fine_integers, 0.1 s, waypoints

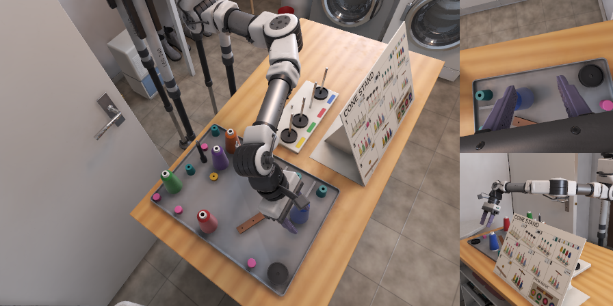R 927 -202 155, 51 19 -84, 34 -94 0, 57. Base. Camera 1020 -397 820, -45 23 -86, 60 79 -11
92739,-20222,15452,-28746,-5057,-8470,5705,0,0,0

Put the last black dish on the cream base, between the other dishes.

93973,-22592,14829,-29310,-2688,-9202,5705,-2,-3,-2
